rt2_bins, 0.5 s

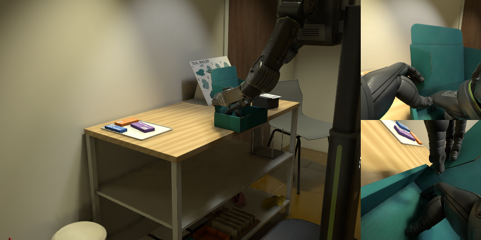R 427 62 813, 2 0 -100, 99 12 2, 78, tips 13 -6 104, 18 83 105, 3 85 104, -11 84 102, -23 83 88. L 451 104 919, 18 -74 -65, -95 5 -32, 40, tips 13 -11 105, 18 -62 105, 3 -67 105, -10 -68 102, -23 -69 92. Base. Camera -521 1587 1339, 62 -73 -27, -76 -64 -1

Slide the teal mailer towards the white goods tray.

0 128 128 128 128 128 128 58 128 129 128 128 128 128 128 127 128 128 128 128 128 128 128 93 148 129 135 145 103 113 128 128 128 128 124 128 128 128 128 128 128 128 128 128 128 128 128 128
